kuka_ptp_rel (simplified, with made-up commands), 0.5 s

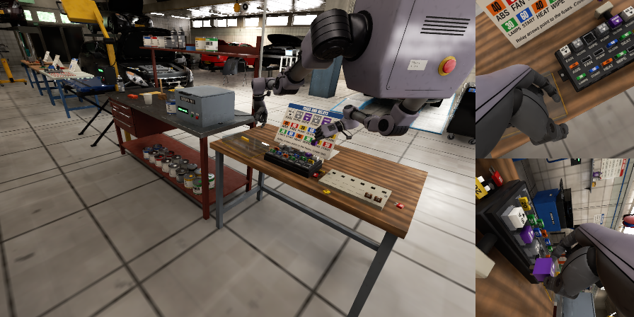R joints 19 0 71 62 -83 -137, 533 -80 133, 54 46 -70, -51 85 16, 11, tips 15 29 124, 22 65 125, 5 45 63, -12 43 56, -28 40 51. L joints 55 -1 32 6 -90 -46, 598 259 217, -46 34 -82, -51 65 56, 24, tips 15 -20 124, 23 -73 125, 5 -44 74, -11 -40 66, -27 -38 59. Torso joints 664. Base. Camera -629 583 631, 88 -15 -46, -15 -99 4

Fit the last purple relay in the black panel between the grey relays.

R: PTP_REL {A1 0.08, A2 -0.31, A3 -0.18, A4 -0.15, A5 0.14, A6 -0.06}
R: GRIP(0.0)
L: PTP_REL {A1 0.15, A2 0.21, A3 -0.17, A4 -0.02, A5 0.01, A6 -0.17}
L: GRIP(23.6)
SET_base({forward 3.3, left 27.8, turn_left -0.01})
